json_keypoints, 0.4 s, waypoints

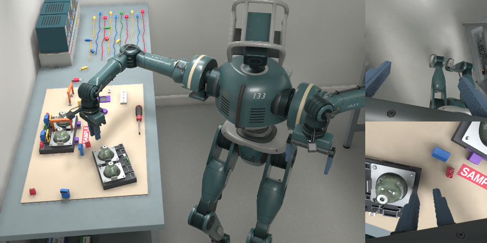R 353 -526 98, -1 1 -100, -28 -96 -1, 23. L 366 316 323, 0 0 -100, 0 -100 0, 110. Base. Camera 1503 519 1339, -69 -39 -61, -48 88 -1
{"right": {"points": [354.0, -527.2, 217.8, 359.4, -505.5, 97.9, 347.2, -547.1, 97.7]}, "left": {"points": [365.4, 316.2, 443.3, 365.6, 251.1, 323.3, 365.4, 381.1, 323.2]}, "base": [0.0, 0.0, 0.000]}

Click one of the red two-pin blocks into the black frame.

{"right": {"points": [346.4, -582.9, 174.4, 359.5, -565.0, 54.5, 333.0, -599.3, 54.4]}, "left": {"points": [365.4, 316.0, 443.6, 365.6, 250.9, 323.6, 365.4, 380.9, 323.6]}, "base": [0.3, -0.1, 0.000]}
